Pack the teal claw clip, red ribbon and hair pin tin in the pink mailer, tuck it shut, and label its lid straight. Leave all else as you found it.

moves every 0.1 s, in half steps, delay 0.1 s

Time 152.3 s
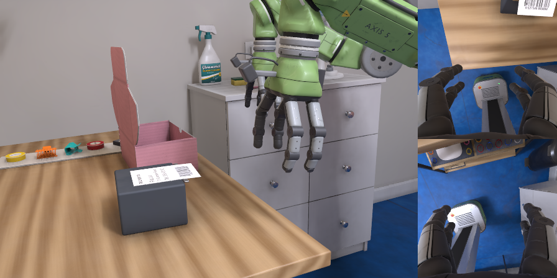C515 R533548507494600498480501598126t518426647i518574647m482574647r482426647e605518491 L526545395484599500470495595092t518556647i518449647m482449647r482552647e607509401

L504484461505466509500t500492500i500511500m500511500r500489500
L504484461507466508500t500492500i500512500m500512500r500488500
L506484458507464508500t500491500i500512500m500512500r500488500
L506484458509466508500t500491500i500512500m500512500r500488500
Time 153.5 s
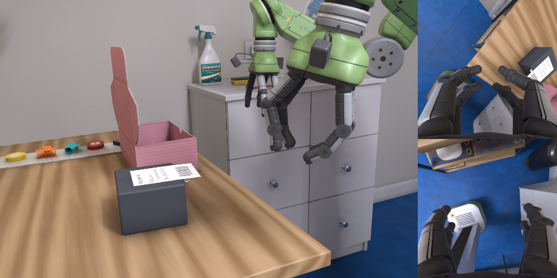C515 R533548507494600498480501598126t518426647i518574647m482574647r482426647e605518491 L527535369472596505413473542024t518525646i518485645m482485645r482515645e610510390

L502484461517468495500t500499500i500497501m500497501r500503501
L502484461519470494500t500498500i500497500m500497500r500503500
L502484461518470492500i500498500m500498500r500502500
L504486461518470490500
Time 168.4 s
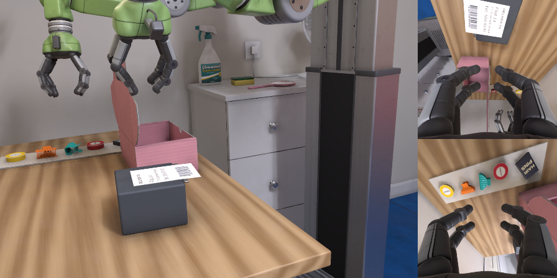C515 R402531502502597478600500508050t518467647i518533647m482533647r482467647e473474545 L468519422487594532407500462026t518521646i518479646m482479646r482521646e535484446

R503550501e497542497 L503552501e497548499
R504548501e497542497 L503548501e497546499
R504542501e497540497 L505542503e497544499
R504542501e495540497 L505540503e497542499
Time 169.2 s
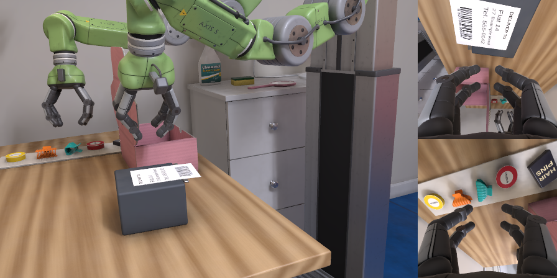C515 R402551502502597478600500508050t518467647i518533647m482533647r482467647e473494545 L467540422487594532407500462026t518521646i518479646m482479646r482521646e535504446

R505500503
hold
hold
L504498501
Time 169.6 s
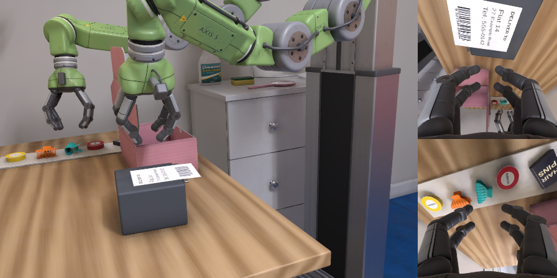C515 R402553502502597478600500508050t518467647i518533647m482533647r482467647e473496545 L467541422487594532407500462026t518521646i518479646m482479646r482521646e535506446

R503502501
R500516500
R498532501502502499500
R498544501
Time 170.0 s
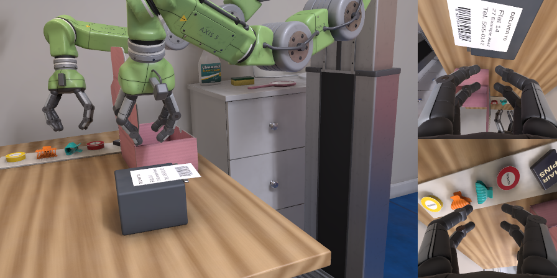C515 R402554502502597478600500508050t518467647i518533647m482533647r482467647e473496545 L467541422487594532407500462026t518521646i518479646m482479646r482521646e535506446

R498546501503502501500
R500540500
R501528502
R503524503
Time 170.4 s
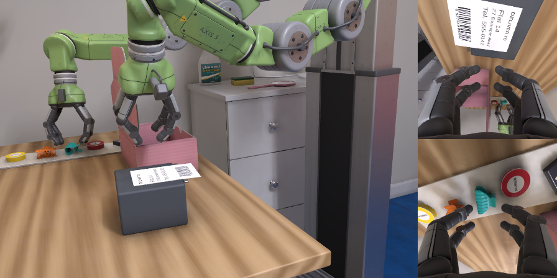C515 R401564502502598479600499507050t518467647i518533647m482533647r482467647e471496544 L467541422487594532407500462026t518521646i518479646m482479646r482521646e535506446

R503520503
R504512501
hold
hold
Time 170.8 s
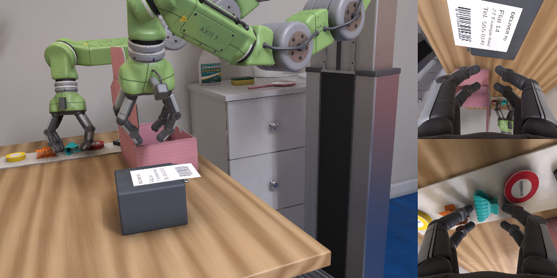C515 R400569502502598479600499507050t518467647i518533647m482533647r482467647e471496544 L467541422487594532407500462026t518521646i518479646m482479646r482521646e535506446

Rt500503500i500497500m500497500r500503500
Rt500509500i500492500m500492500r500508500
Rt500512500i500488500m500488500r500512500
Rt500512500i500488500m500488500r500512500
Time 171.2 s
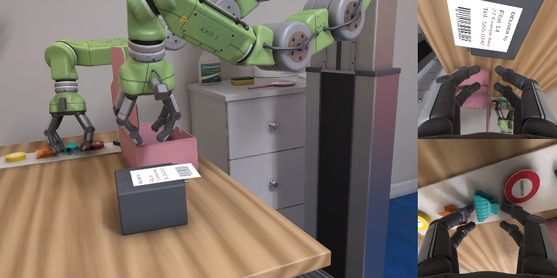C515 R400569502502598479600500507044t518470647i518531647m482531647r482470647e471496544 L467541422487594532407500462026t518521646i518479646m482479646r482521646e535506446

Ri500488500m500488500r500511500
Rt500503499i500495499m500496499r500504499
Rt500507497i500489496m500494497r500506497
Rt500511495i500485493m500491495r500509495
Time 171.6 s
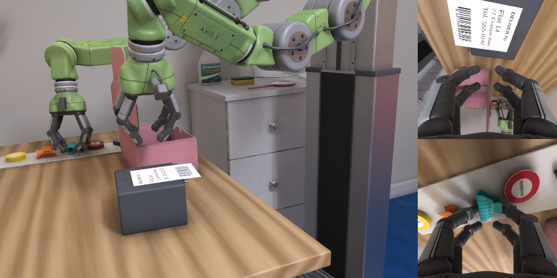C515 R400569502502598479600500507029t518478647i518523648m482517646r482482646e471496544 L467541422487594532407500462026t518521646i518479646m482479646r482521646e535506446

Ri500486495
Rt500513496i500485496m500493498r500508498
Ri500485496r500504499
hold
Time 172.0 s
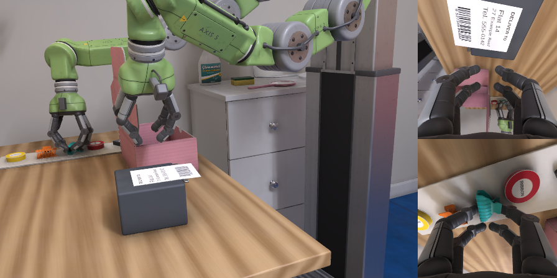C515 R400569502502598479600500507026t518479646i518521646m482509642r482491642e471496544 L467541422487594532407500462026t518521646i518479646m482479646r482521646e535506446

hold
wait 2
R505476503
R505452503
R506426506
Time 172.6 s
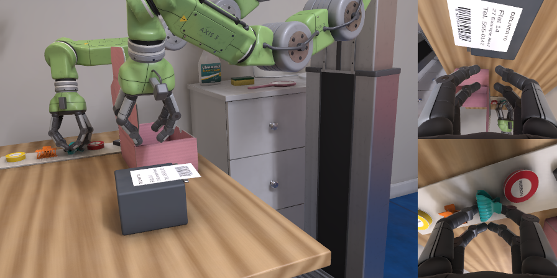C515 R400567502502598479600500507026t518479647i518522646m482507642r482493642e471497544 L467541422487594532407500462026t518521646i518479646m482479646r482521646e535506446

R509414516499506503500
R522430543497518505500
R537456570498528507500
R552474578496534508500
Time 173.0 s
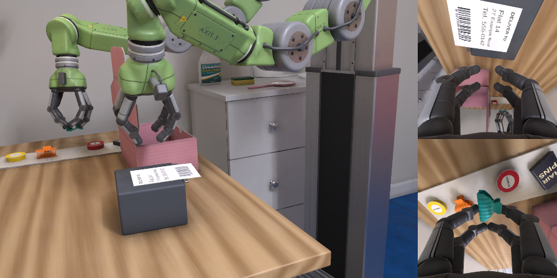C515 R402552506498598478600502500026t518479647i518522646m482507642r482493642e476500547 L467541422487594532407500462026t518521646i518479646m482479646r482521646e535506446

R561478573494536506500
R572480561495536504500
R580480546497536503500
R588482526496536501500
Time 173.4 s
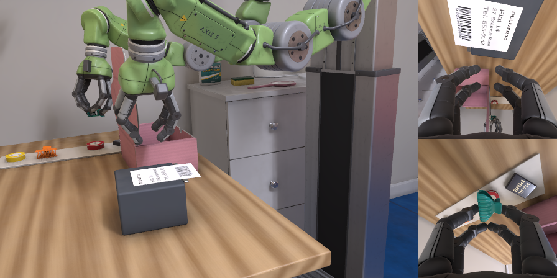C515 R414546521486596477596508474026t518479647i518522646m482507642r482493642e492515557 L467541422487594532407500462026t518521646i518479646m482479646r482521646e535506446

R592482511496536499500
R591486488496538499500
R585490464495538497500
R576496442494536495500
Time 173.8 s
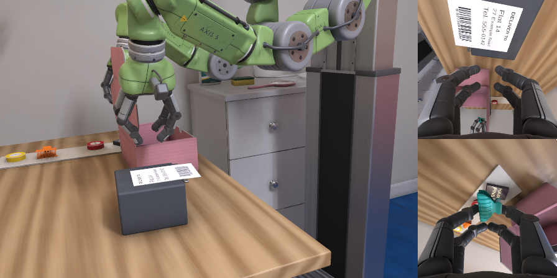C515 R433542523477595478585508449026t518479647i518522646m482507642r482493642e509523560 L467541422487594532407500462026t518521646i518479646m482479646r482521646e535506446

R567498426496536495500
R557502417496536495500
R548504413496536495500
R543506411498536492500
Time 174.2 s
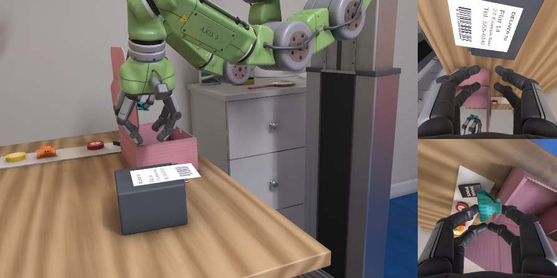C515 R447542508474595482568505427026t518479647i518522646m482507642r482493642e516526555 L467541422487594532407500462026t518521646i518479646m482479646r482521646e535506446

R538506408498536492500
R532506408499536492500
R530506409499536492500
R529506413499534492500
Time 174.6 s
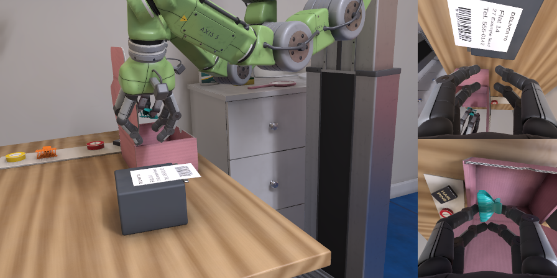C515 R455543488475596488546501411026t518479647i518522646m482507642r482493642e515524544 L467541422487594532407500462026t518521646i518479646m482479646r482521646e535506446

R526504418501532491500
R520502439500524494500
R514500460499516496500
R508500485499508498500
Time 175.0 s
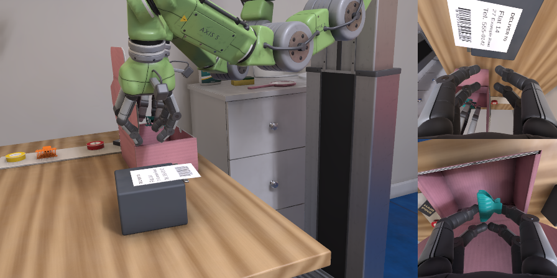C515 R460545471479598495524501403026t518480647i518522646m482507642r482493642e513519530 L467541422487594532407500462026t518521646i518479646m482479646r482521646e535506446

R504498499
hold
hold
hold
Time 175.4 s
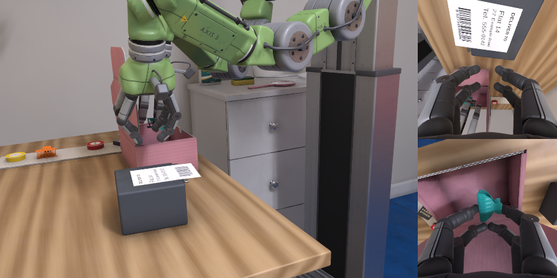C515 R461545468479598496520500402026t518480647i518522646m482507642r482493642e513518528 L467541422487594532407500462026t518521646i518479646m482479646r482521646e535506446

hold
R499498503
hold
hold
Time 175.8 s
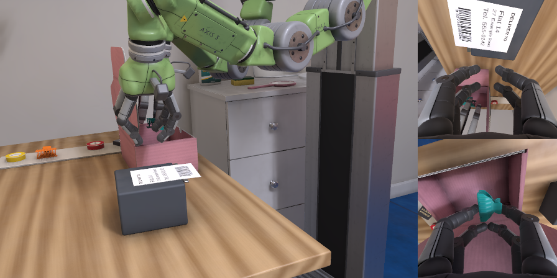C515 R461545468479598496520500402026t518480647i518522646m482507642r482493642e513518529 L467541422487594532407500462026t518521646i518479646m482479646r482521646e535506446

hold
R501524504
R500550506497498499500
R500570506
R500576506
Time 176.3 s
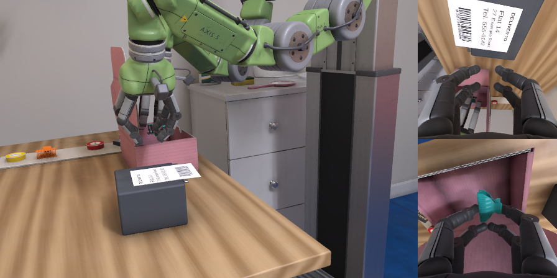C515 R461551469480598495521500402026t518480647i518522646m482507642r482493642e513522530 L468541422487594532407500462026t518521646i518479646m482479646r482521646e535506446

R500570506
R500552506
R502538506
R501528504t500510497i500489497
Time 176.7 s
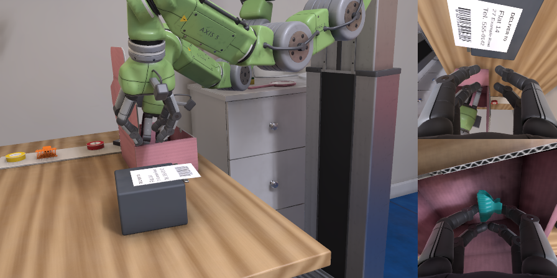C515 R461566469480598495521499402026t518480647i518522646m482507642r482493642e515528533 L467541422487594532407500462026t518521646i518479646m482479646r482521646e535506446

R503514501t500503499i500496499
R502502499t500499500i500501500m500501500r500499500
R502498499t500499500i500501500m500502500r500498500
Rt500498500i500501500m500503500r500498500
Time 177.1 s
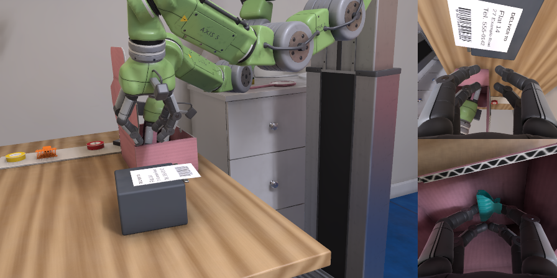C515 R461569469480598495521499402028t518478647i518523646m482508642r482492642e515529534 L468541422487594532407500462026t518521646i518479646m482479646r482521646e535506446

R502496499t500498500i500502500m500503500r500497500
R502494499t500495500i500506500m500509502r500491502
Rt500490499i500512500m500518503r500482503
Rt500489500i500512500m500521504r500479504
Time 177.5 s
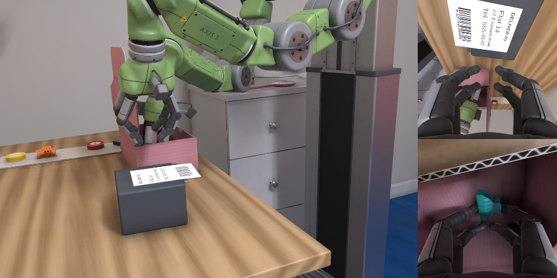C515 R461569469480598495521499402034t518475647i518526646m482512642r482488642e515529534 L467541422487594532407500462026t518521646i518479646m482479646r482521646e535506446

R501498502i500507500m500517503r500483503
Rt500497500i500502500r500490502
Rm500505500
R503498501r500497500
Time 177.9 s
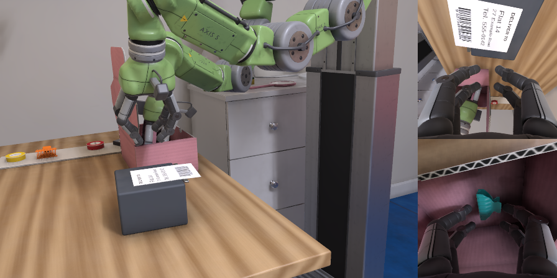C515 R461569469480598495521499402055t518465647i518536646m482533647r482467646e515529533 L467541422487594532407500462026t518521646i518479646m482479646r482521646e535506446

hold
Rm500501500
hold
R501488502
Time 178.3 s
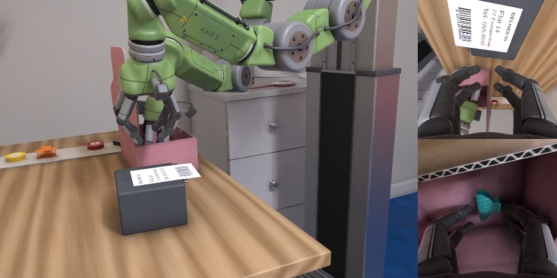C515 R461569469480598495521499402055t518465647i518536646m482535646r482465646e515529533 L467541422487594532407500462026t518521646i518479646m482479646r482521646e535506446

R501468502
R501442502
R501418504
R495412518501498502500t500494500i500505500m500506500r500495500
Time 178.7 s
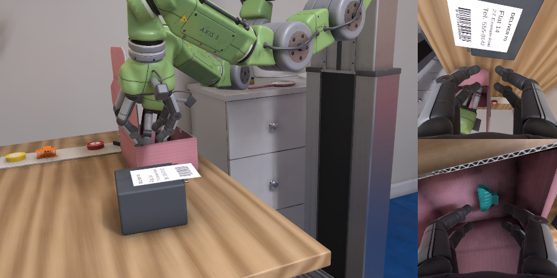C515 R461560469480598495521499402055t518465647i518536646m482535646r482464646e515527532 L467541422487594532407500462026t518521646i518479646m482479646r482521646e535506446

R487420544497498503500
R479442574493496504500
R470466598492494507500t500499500
R468482609492494507500
